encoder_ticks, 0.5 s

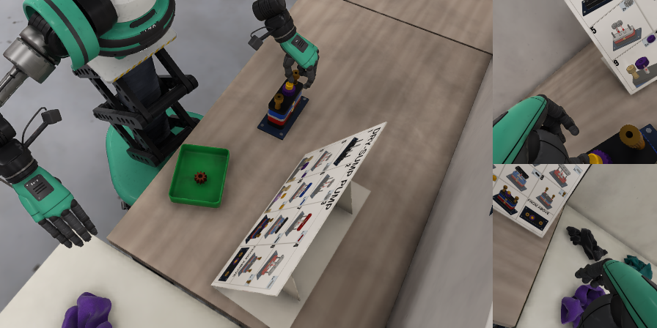R joints 16 72 32 107 75 -93 6, 462 -480 208, 0 0 -100, 100 0 0, 96, tips 15 -12 123, 21 106 124, 4 106 125, -13 107 122, -28 104 102. L joints 101 53 -79 117 56 -89 74, 544 168 138, 3 1 -100, -98 -21 -3, 15, tips 15 -26 124, 15 -68 125, 7 -43 74, -10 -40 66, -21 -39 60. Torso joints 181. Base. Camera 953 -508 997, -34 39 -86, 74 67 1
2234,2864,2414,3262,2899,991,2121,96,15,-12,123,21,106,124,4,106,125,-13,107,122,-28,104,102,3193,2652,1150,3385,2688,1030,2886,15,15,-26,124,15,-68,125,7,-43,74,-10,-40,66,-21,-39,60,181,0,0,2048

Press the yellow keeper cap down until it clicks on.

2236,2868,2407,3259,2901,995,2123,96,15,-12,123,21,106,124,4,106,125,-13,107,122,-28,104,102,3175,2653,1141,3385,2669,1044,2893,15,15,-26,124,15,-68,125,6,-44,73,-10,-40,65,-21,-39,60,181,0,0,2048
